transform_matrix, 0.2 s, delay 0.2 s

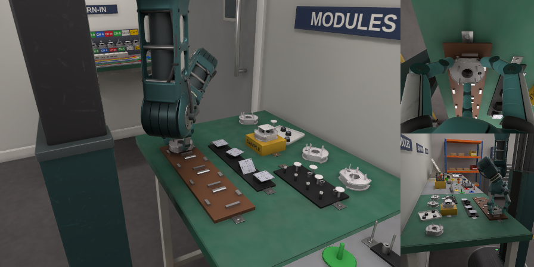R 158 201 42, -1 0 -100, 87 -49 -1, 59, tips 0 -38 152, 33 19 152, -33 19 152. Base. Camera -110 -551 429, 37 83 -42, 91 -42 -2
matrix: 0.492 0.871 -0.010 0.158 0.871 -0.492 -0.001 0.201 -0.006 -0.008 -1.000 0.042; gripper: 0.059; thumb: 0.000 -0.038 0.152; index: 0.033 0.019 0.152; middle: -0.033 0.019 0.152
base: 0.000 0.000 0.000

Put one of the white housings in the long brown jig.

matrix: 0.493 0.870 -0.010 0.158 0.870 -0.493 -0.001 0.202 -0.006 -0.008 -1.000 0.031; gripper: 0.045; thumb: 0.000 -0.026 0.149; index: 0.017 0.010 0.147; middle: -0.017 0.010 0.147
